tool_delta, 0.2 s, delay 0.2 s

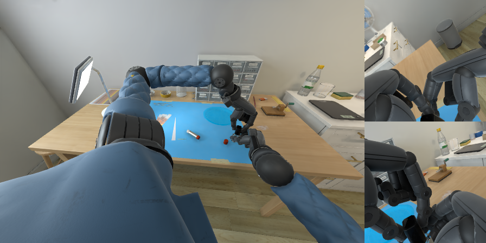R 226 360 355, -40 54 74, 88 0 48, 23, tips 16 26 124, 25 66 124, 6 66 124, -14 43 56. L 225 321 363, 0 100 -1, -100 0 1, 5, tips 15 -31 123, 25 -59 124, 6 -45 63, -14 -42 56. Camera 474, 0 62 78, 100 0 0

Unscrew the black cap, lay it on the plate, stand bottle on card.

R500501501500500501485t508541481i498480492m500481492r500500500 L500503500500499422495t506483495i499517493m500500500r500500500
